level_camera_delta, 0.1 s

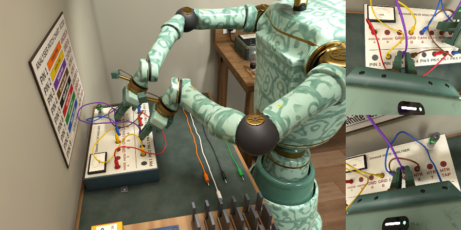R -232 583 866, -61 79 -8, -15 -1 99, 10. L -131 585 752, -61 79 8, 11 -1 99, 10. Base. Camera 699, -3 56 82, 100 6 0

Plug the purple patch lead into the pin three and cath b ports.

R500502500500500500490 L500502500500500500490
